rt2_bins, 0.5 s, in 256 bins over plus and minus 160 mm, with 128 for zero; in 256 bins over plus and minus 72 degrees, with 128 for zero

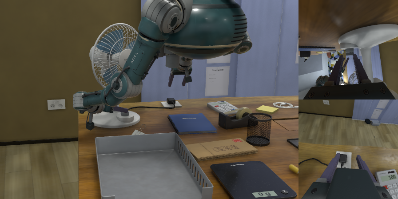R 304 -375 109, 49 -49 -73, -71 -71 0, 54. L 339 -12 70, 1 -93 -37, 100 1 0, 31. Camera -580 1114 519, 55 -79 -27, -82 -57 0

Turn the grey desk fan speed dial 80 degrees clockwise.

0 128 128 128 128 128 128 83 129 115 127 128 128 128 156
